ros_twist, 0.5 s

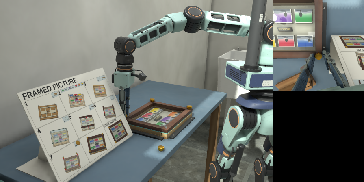R -71 664 65, 0 0 -100, -92 39 0, 32. Base. Camera -1239 781 516, 95 -13 -29, -13 -99 2

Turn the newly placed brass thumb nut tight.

twist: {linear: {x: -0.001, y: 0.001, z: 0.000}, angular: {x: 0.00, y: 0.00, z: 0.15}}
gripper: {position: 0.011}
cmd_vel: {linear: {x: 0.000, y: 0.000}, angular: {z: 0.000}}
